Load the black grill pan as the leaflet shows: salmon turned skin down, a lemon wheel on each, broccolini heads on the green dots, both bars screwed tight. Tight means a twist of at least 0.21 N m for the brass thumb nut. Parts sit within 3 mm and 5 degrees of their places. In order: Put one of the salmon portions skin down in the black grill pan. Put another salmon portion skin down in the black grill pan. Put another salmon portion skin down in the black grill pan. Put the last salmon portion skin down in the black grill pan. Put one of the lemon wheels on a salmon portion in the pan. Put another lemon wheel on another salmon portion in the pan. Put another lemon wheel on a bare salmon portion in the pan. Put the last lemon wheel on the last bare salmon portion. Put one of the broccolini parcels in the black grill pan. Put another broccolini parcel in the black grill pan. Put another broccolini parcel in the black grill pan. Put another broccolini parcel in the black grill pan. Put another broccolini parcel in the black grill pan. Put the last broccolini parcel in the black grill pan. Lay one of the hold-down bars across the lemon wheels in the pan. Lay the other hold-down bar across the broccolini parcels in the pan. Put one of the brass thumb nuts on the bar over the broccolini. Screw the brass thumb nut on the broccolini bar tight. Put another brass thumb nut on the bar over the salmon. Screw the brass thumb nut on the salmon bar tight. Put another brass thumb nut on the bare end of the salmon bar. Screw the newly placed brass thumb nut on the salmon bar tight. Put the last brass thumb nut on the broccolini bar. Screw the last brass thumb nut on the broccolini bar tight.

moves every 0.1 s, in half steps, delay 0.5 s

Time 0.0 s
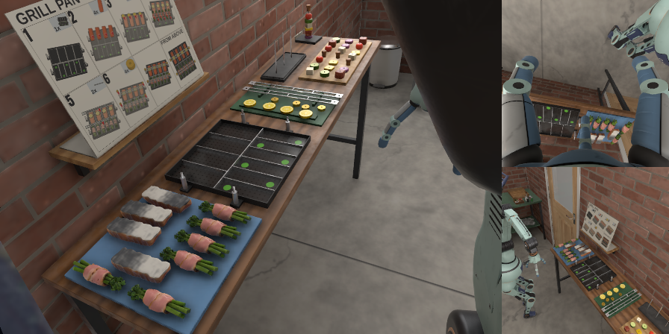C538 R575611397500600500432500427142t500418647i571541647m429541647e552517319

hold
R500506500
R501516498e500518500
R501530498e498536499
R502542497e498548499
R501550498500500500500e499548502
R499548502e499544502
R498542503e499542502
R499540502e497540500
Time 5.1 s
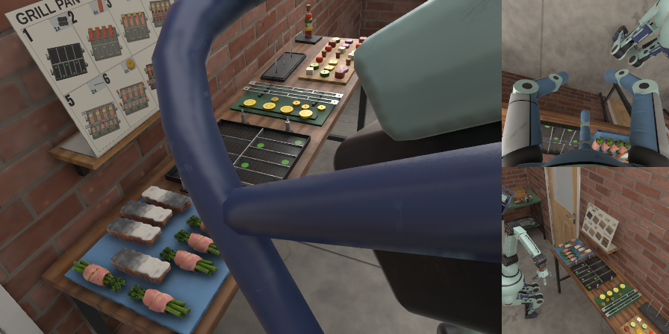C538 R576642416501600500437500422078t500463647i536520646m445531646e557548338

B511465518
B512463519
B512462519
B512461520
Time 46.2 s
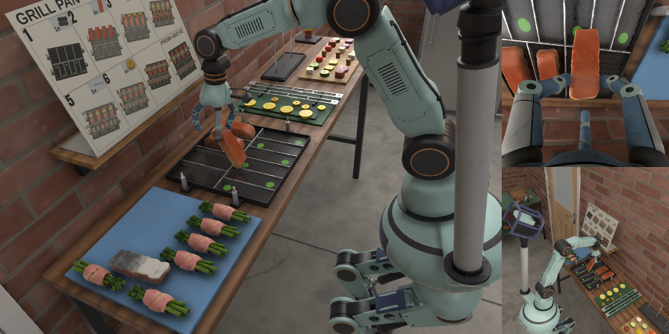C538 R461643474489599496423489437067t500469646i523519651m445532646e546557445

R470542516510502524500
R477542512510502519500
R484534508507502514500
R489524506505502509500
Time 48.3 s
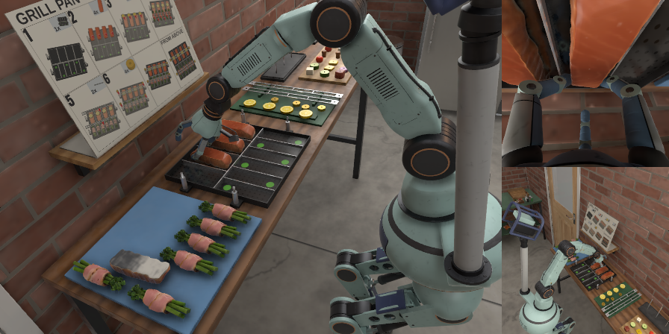C538 R442664485452587514429471436066t500470646i522519650m445532646e539562448

Rt500499501i506500498
Rt500503502i505498498
Rt500505502i503496498
Rt500506502i500496500
Rt500503500i497496501
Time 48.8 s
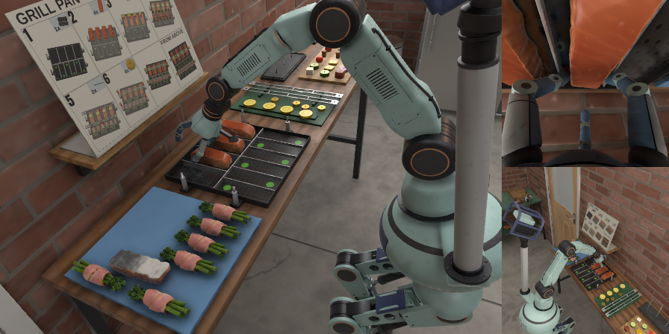C538 R441664485452587514429471436079t500462645i532525650m445532646e539562448

Rt500499499i494498503
Rt500496497i497502502
Rt500494497
R500498500t500497499i502502498
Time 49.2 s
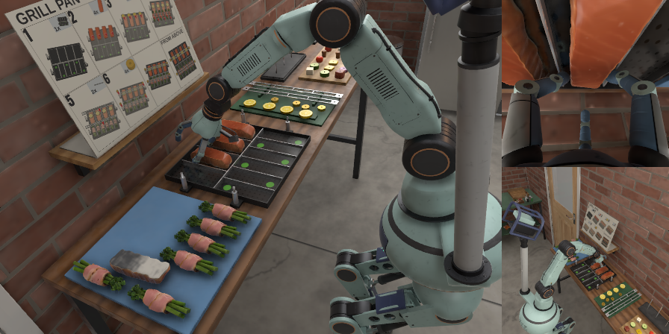C538 R441665485452587514429471436078t500465647i535523648m445532646e539562448

R502494499t500499501i503500497
R503486501t500500503i502500498
R504476500t500500502i502500499
R504468500i502499499
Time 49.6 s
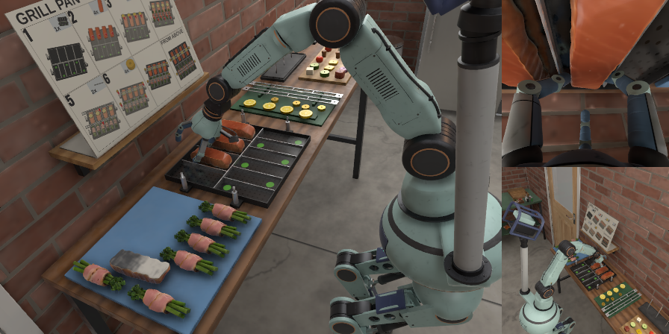C538 R441665485452587514429471436075t500465646i532521650m445532646e539562448

R504472498
R504480498
hold
hold
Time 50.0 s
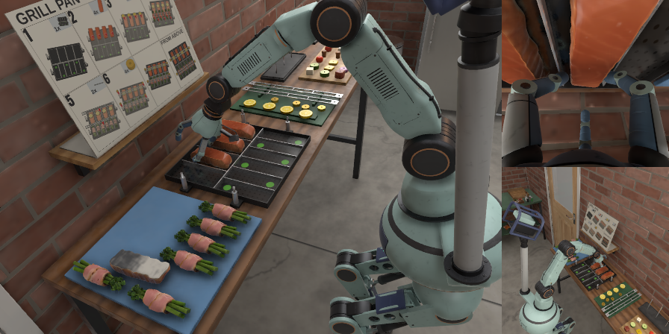C538 R442663485452587514429471436078t500463647i534522648m445532646e540561448

R500500500
hold
hold
hold
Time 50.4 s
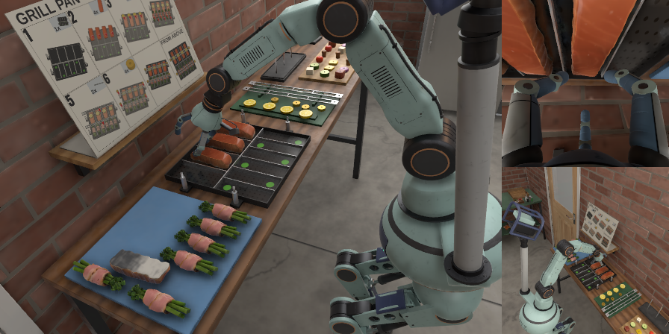C538 R443657485452587514429471436078t500463647i535521647m445532646e542559447

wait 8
R500494491
R500486479502498499500
R504478460505498497500
R505472436505498497500
R502472410504498498500
R500478394504498498500
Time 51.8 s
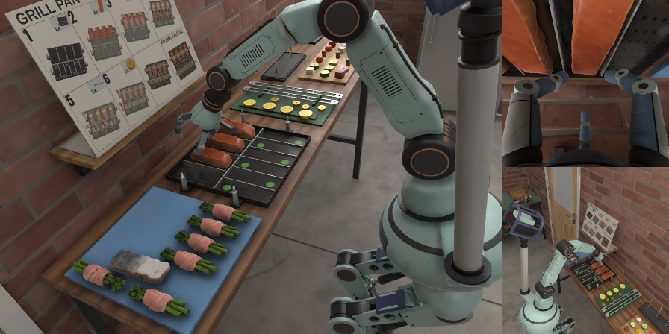C538 R443657485452587514429471436078t500463647i535521647m445532646e542559447

R498486381503500501500
R495490380501502502500
R494496377501502502500
R490498379501504502500
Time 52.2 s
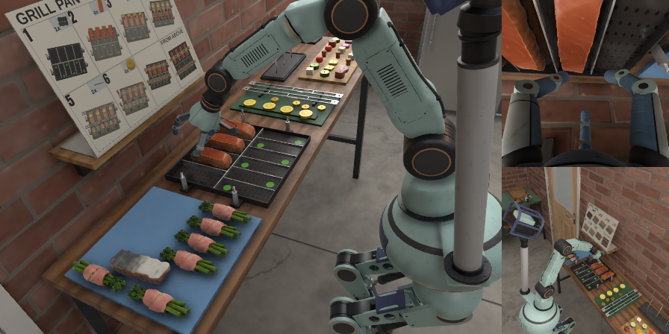C538 R443652474453587516429474434078t500463647i535521647m445532646e547556441

R488498379499504503500
R488498379499502503500
R488502379499502503500
R488500379499504503500
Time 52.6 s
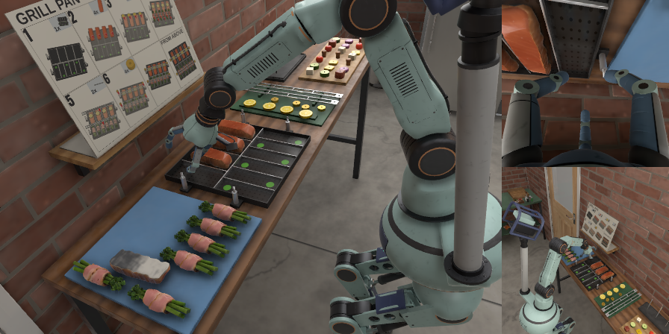C538 R443649448453586518430475434078t500463647i535521647m445532646e549554434

R490500379501504502500
R488500379501502502500
R487502378499502503500
R488502387500502504500
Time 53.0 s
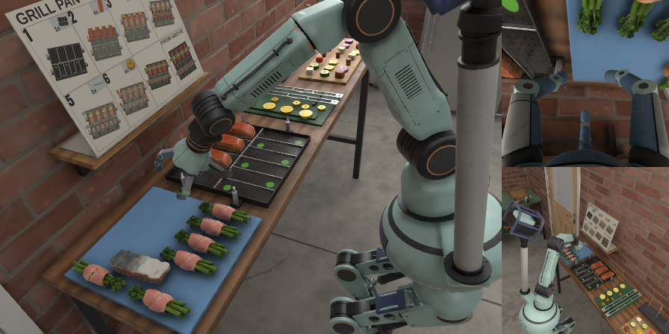C538 R440649421452585520429474435078t500463647i535521647m445532646e545556426

R487504398500502504500
R487508421499502503500
R488510447
R491508471
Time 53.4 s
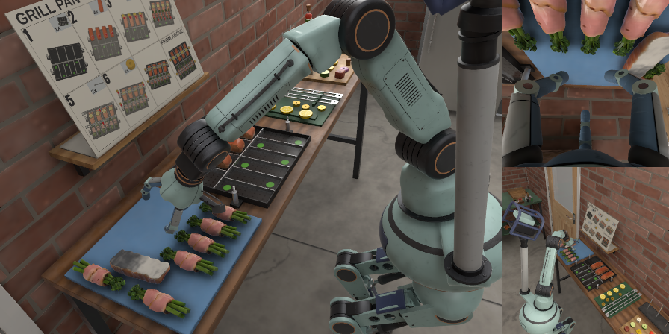C538 R438649398451585521427474436078t500463647i535521647m445532646e541559418

R495504487500500500500
hold
R500500500
hold
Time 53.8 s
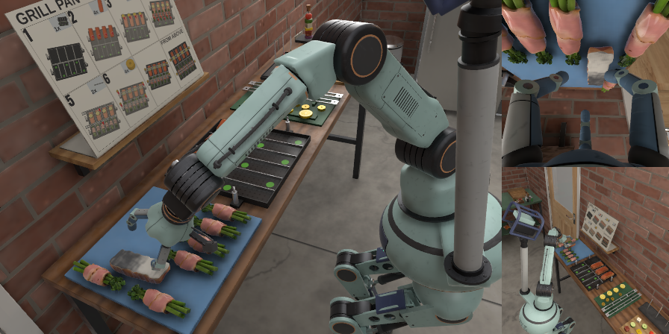C538 R435650375450583523426472438078t500463647i535521647m445532646e534567406

R500502500
R498508501
R496518500500498500500
R492530502500496500500
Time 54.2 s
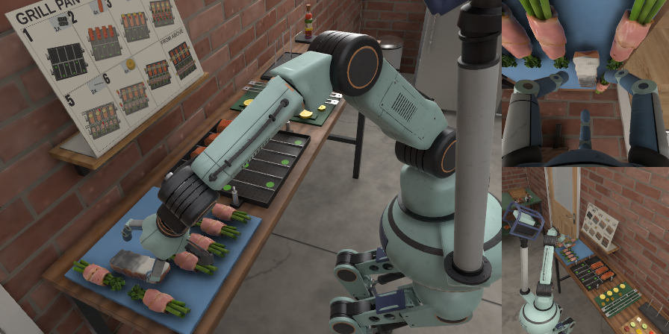C538 R434651372450583523426473438078t500463647i535521647m445532646e533568404

R490540503
R490542503
R490536503
R493528504
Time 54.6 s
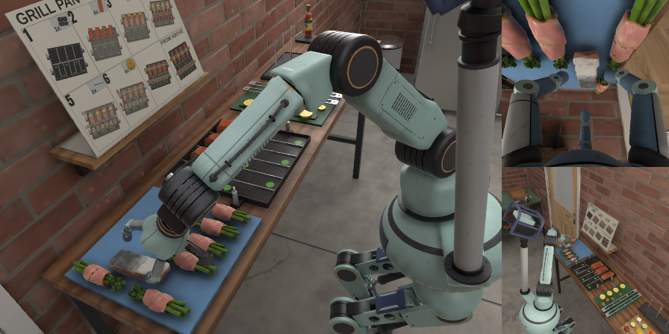C538 R434652372450583523427472438078t500463647i535521647m445532646e532569404

R495522503t500500499i502500500
Rt500499499
R500504500t500498499
Rt500497499
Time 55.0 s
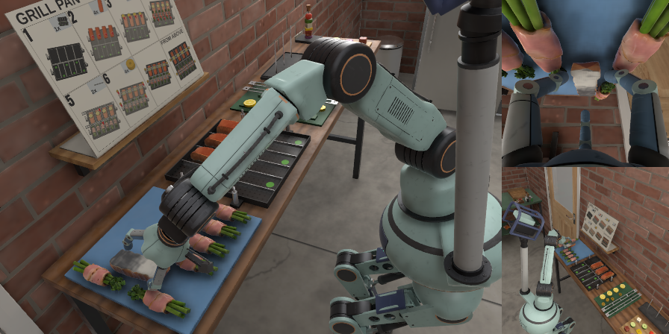C538 R432660373449583522427472437078t500463647i535521647m445532646e529572403

R500500500t500498500i500501500
Rt500499501
Rt500501501
Rt500510501i488493501
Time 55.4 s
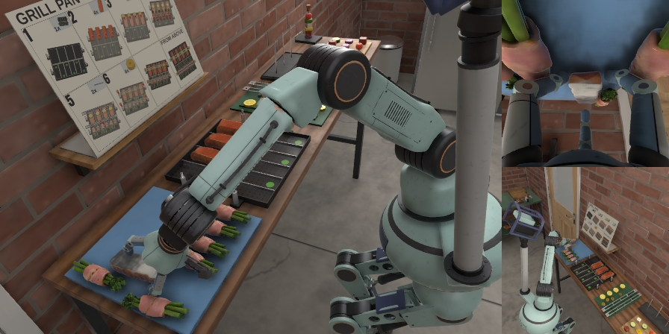C538 R431664373449583522427473437079t500463646i536520647m445532646e528573403

Ri491495502
Rt500505500i491494502
Ri490494501
Rt500500498i490493500
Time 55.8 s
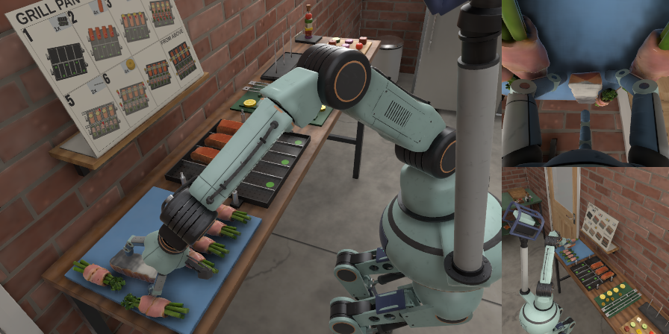C538 R431664373449583522427472437080t500461647i536521647m445532646e528573403

Rt500502498i489491499
Rt500504497i490491498
Rt500507498
Rt500510498
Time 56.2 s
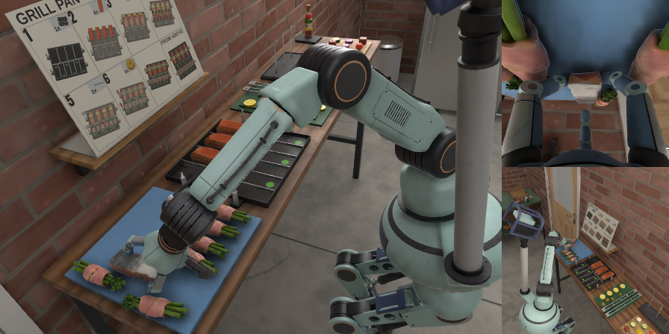C538 R431664373449583522428472437070t500467647i528517650m445532646e528573403

hold
hold
hold
R500488500
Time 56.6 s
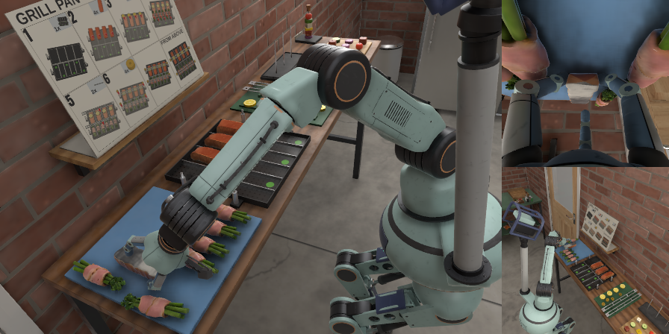C538 R431664373449583522428472437068t500465646i523515651m445532646e528573403

R500474500500498500500
R500456500
R502442499
R502436499
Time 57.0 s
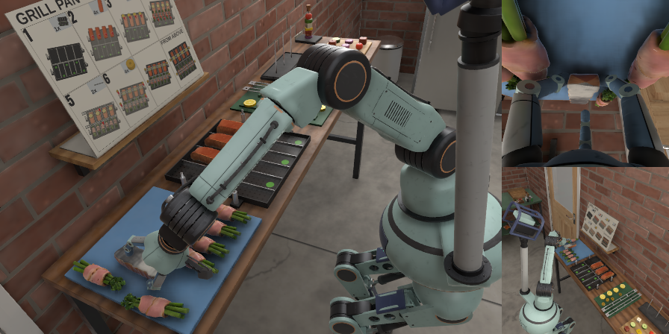C538 R431664373449583522427472437068t500467646i523517651m445532646e528573403

R502434499
R502432499
R504432498
R505434497
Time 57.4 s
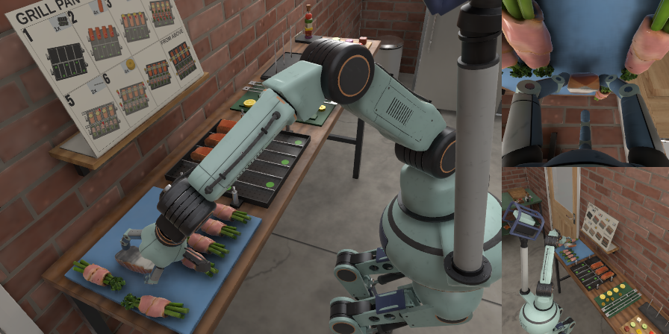C538 R431655373449583521428472436068t500467646i523517651m445532646e531570404

R507434496
R509438504
R512450514499502498500
R518462538496502493500
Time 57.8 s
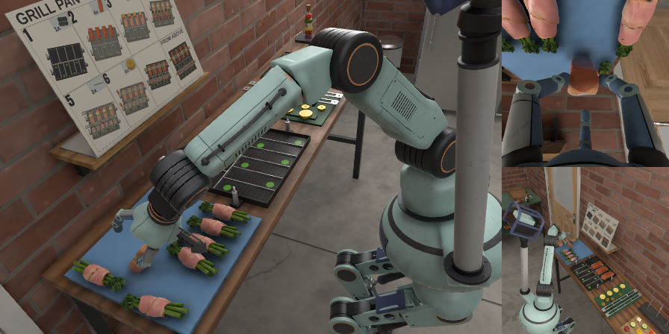C538 R431641373449583521428472436068t500467646i523517651m445532646e534567406

R527476565494502489500
R533486589493502488500
R536496598494502485500
R538502602493502483500
